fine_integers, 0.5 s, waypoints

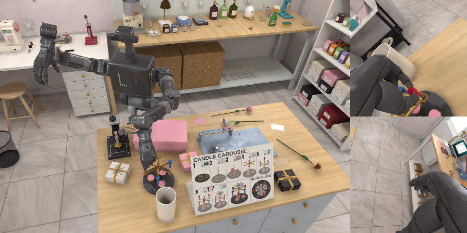R 481 -249 454, 0 0 -100, 100 0 0, 96, tips 15 -12 123, 21 106 124, 4 106 125, -13 107 122, -28 104 102. L 717 299 179, 0 0 -100, -91 -42 0, 3, tips 15 -34 125, 16 -60 125, 6 -45 63, -10 -42 56, -22 -41 51. Base. Camera 1431 575 1186, -73 -14 -67, -21 98 2
48088,-24927,45389,22219,22205,32,9600,1494,-1202,12307,2112,10563,12425,395,10632,12533,-1255,10667,12163,-2815,10435,10223,71691,29883,17886,26467,-16914,-7,350,1548,-3408,12453,1555,-6037,12504,649,-4478,6285,-1029,-4194,5609,-2162,-4117,5101,0,0,0

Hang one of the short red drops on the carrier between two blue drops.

48107,-24907,45376,22219,22209,22,9600,1492,-1200,12307,2112,10562,12425,393,10631,12533,-1256,10666,12164,-2816,10434,10224,71470,30074,17840,26461,-16900,-5,0,1677,-4869,11974,1838,-4737,12040,645,-4479,6275,-1053,-4216,5586,-2114,-4118,5090,4,-1,-1
